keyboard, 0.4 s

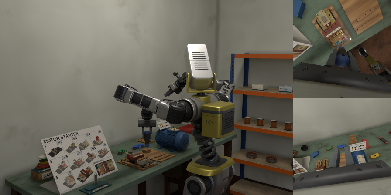R 143 297 2176, -59 62 51, 66 0 75, 17. L 0 521 1895, 0 99 11, 100 0 4, 32. Base. Camera 717, 0 14 99, 100 0 0

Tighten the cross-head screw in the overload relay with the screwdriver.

L> s1 q49 x9
